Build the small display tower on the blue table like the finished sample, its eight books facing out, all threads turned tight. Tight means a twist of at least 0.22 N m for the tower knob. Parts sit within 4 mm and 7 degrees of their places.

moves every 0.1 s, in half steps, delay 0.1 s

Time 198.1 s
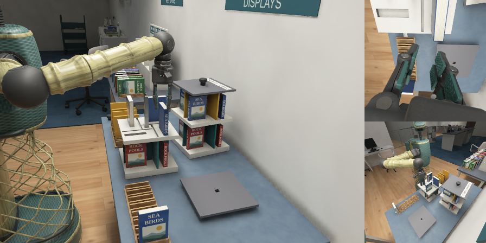C523 R480591513500600499600500500034e392553436

R496538387500546500500
R496538387498546501500
R497538385498546501500
R498538387498546501500
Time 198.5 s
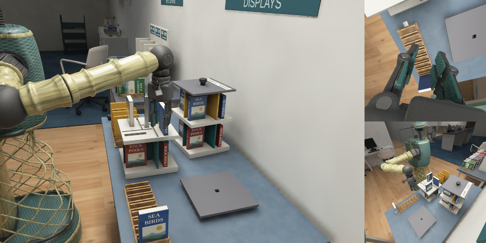C523 R480600487499600500594501465034e380564427

R498538387498546501500
R498538387498546501500
R496538387498546499500
R494536390498546499500
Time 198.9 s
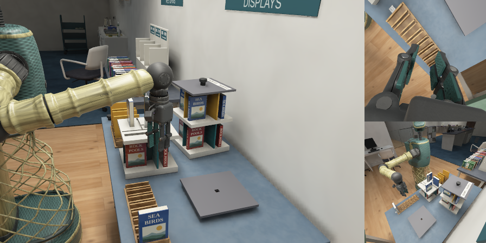C523 R480609461499600500576501435034e370573422

R494534390498546501500
R497534391498546501500
R496536395496544499500
R495552412496538499500e484508494
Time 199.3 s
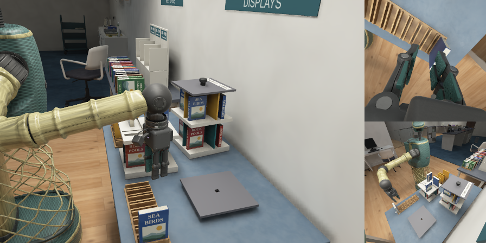C523 R480618435499600501549501413034e363580419

R494568431498532499500e488502495
R494564464498518499500
R495546495498506499500
R495520512
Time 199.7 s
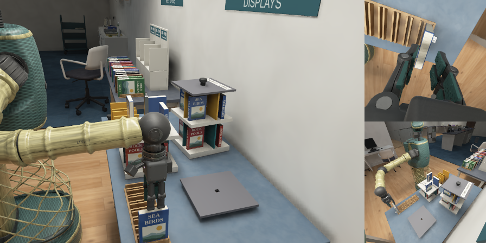C523 R480633420499600500531501405034e358582417

hold
R496492516
hold
hold
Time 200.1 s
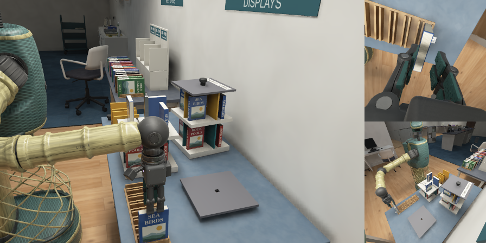C523 R479634420500600499531499405034e356583417

hold
hold
hold
R501506510
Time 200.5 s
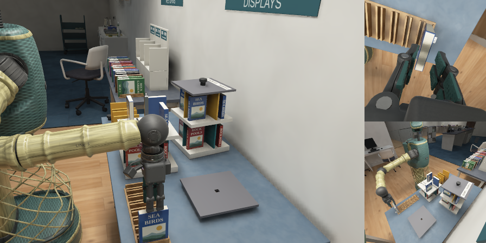C523 R479633421500600499531499405034e356584417

R501508512
R501506512
hold
hold
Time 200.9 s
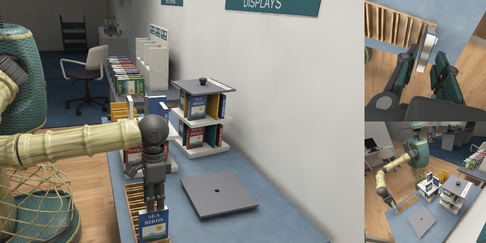C523 R479634422500600499531499405034e356583417

hold
R500524506
R500544506
R499550504
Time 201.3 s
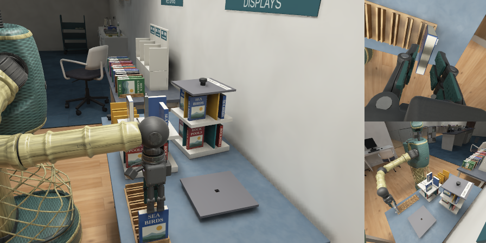C523 R479637422500600499531499405034e357583417

R499544504
R498528507
R498512507
hold
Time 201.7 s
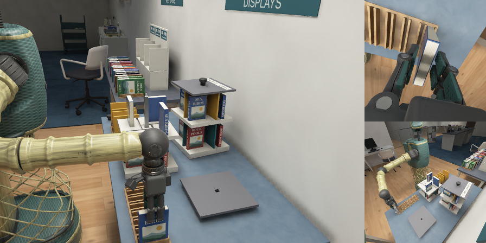C523 R479644422499600499531499405034e356584417

R500502506502500501466
hold
hold
R498502509500500500500
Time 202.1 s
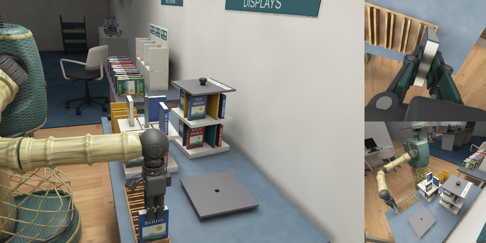C523 R479644421499600500530500405019e356583417

hold
hold
hold
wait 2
R497500505
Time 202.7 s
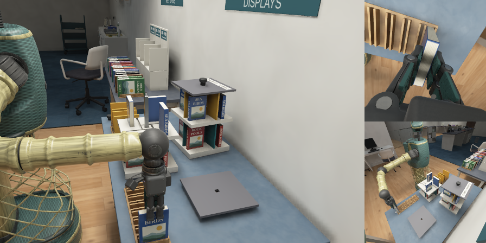C523 R479644422500600499530499405020e356583417

hold
hold
hold
R496478507
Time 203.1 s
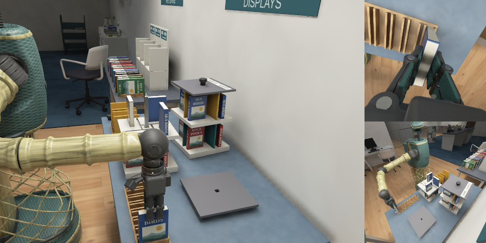C523 R479644421500600499530500405020e356584417

R496452509
R496424516
R495406526
R487402551
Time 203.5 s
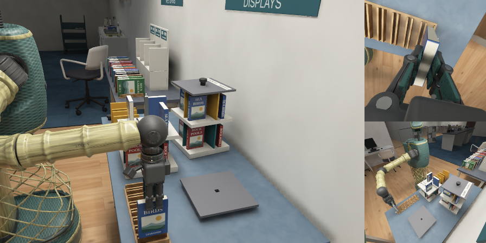C523 R479632422500600499530499405020e356584417

R481408576502498501500
R477428598
R473448613505500503500
R473462620505500503500
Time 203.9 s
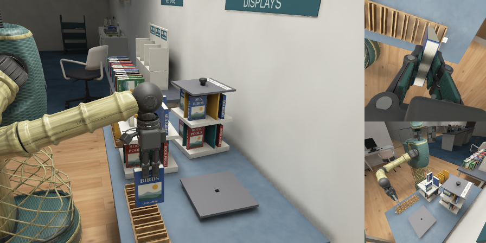C523 R474614438501600500530500405020e357583417

R473466620504498501500
R470470618504498501500
R470470618
R472470618505500503500
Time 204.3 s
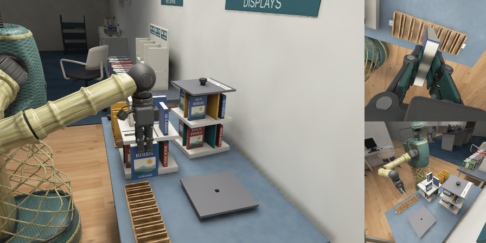C523 R467607462501600502531501405020e360581418

R474470617507500502500
R472472616506500500500
R472472616
R473472613504500501500
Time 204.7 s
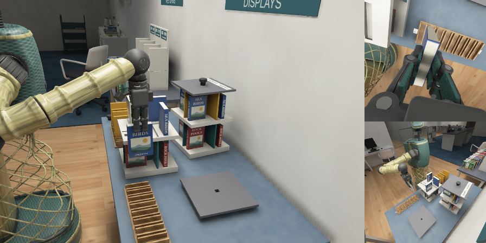C523 R461600487501600504531504405020e366576420

R475470613
R474472611506500500500
R473474605
R477482589
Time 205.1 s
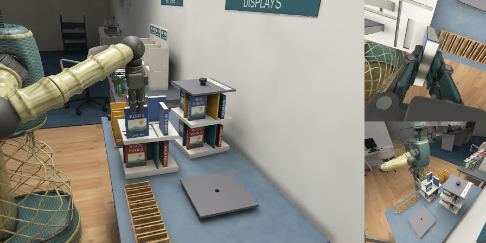C523 R454593513502600506531505405020e375568424

R483496567504500501500
R495518535
R501536504
R505532488
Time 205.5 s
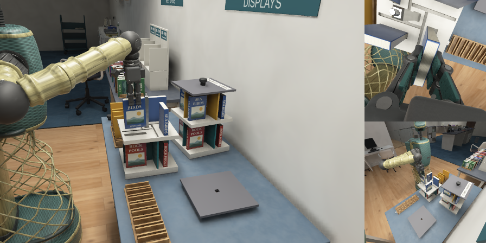C523 R450592527502600507531506405020e381563427

hold
hold
hold
hold
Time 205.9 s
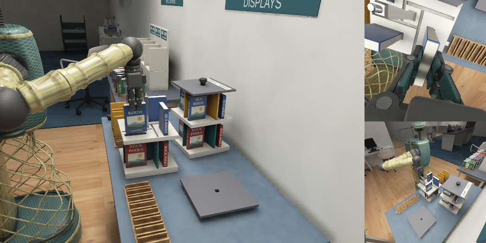C523 R451596524501600508531508405020e380563427

hold
hold
hold
hold
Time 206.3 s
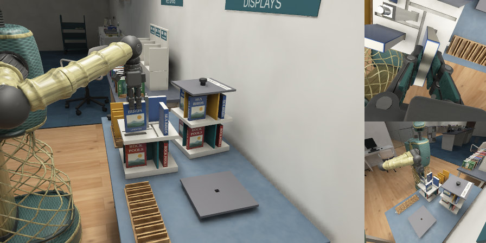C523 R451595526501600508531507405020e381563427

hold
hold
R505504486
R502502491
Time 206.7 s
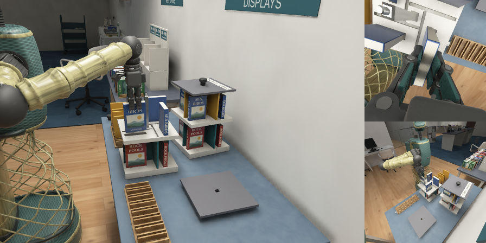C523 R451596525501600508531507405020e380564427

R499498496
hold
hold
hold
